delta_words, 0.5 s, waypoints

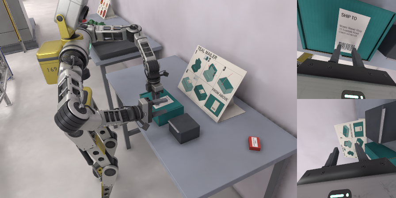R 19 636 865, 90 10 43, -9 99 -5, 50. L -22 732 1048, 0 100 0, 44 0 -90, 34. Base. Camera 830, -5 56 82, 100 8 0

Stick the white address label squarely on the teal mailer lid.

R up 1 tipaway 0 L left 38 up 81 away 57 tipaway 0 open 17 B500500500
